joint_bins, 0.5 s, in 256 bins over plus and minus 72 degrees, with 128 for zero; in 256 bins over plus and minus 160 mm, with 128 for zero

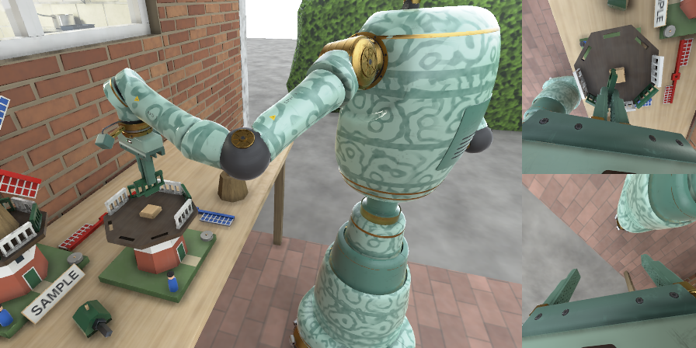R joints -37 -5 21 135 152 116 123, 134 -320 807, -1 0 -100, 0 100 0, 110. L joints -11 67 34 91 117 -134 -43, 315 619 1029, 1 0 -100, 99 16 1, 7. Torso joints 396. Base. Camera -318 824 1402, 64 -57 -51, -67 -74 -1

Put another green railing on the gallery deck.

128 128 128 128 128 128 128 255 127 113 138 126 118 121 99 0 128 128 128 128
